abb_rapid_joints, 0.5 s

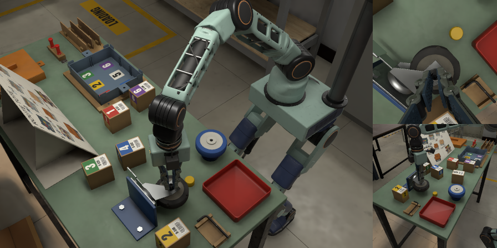R joints 17 43 46 72 -30 77 -37, 605 90 111, 0 0 -100, -90 43 0, 10. Torso joints 271. Base. Camera 943 583 1025, -41 -52 -75, -79 61 1
MoveAbsJ [17.0,43.4,45.9,71.7,-30.2,77.3,-36.9], vmax, fine, tool0;
g_MoveTo 10.5;
Set_torso [270.6];
Set_base [0.0,0.0,0.0];

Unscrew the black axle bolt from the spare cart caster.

MoveAbsJ [22.4,48.2,58.8,71.6,-39.8,80.5,-92.2], vmax, fine, tool0;
g_MoveTo 0.0;
Set_base [-0.1,0.1,0.0];
